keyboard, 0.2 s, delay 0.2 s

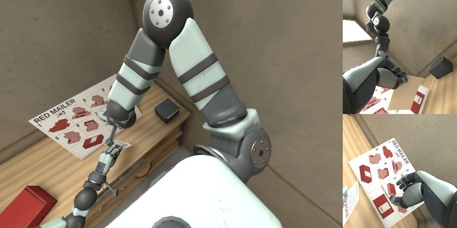R -268 495 247, -20 97 12, -84 -23 49, 32, tips 13 20 104, 18 65 106, 3 64 105, -11 64 102. L -235 572 149, 27 57 78, -18 82 -54, 0, tips 12 -33 104, 18 -45 105, 3 -46 105, -10 -44 102. Base. Head -39 59. Camera 1515, 0 86 51, 100 0 0

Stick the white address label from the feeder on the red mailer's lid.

R> a2 s1 L> a1 s1 B -2 32 0.5
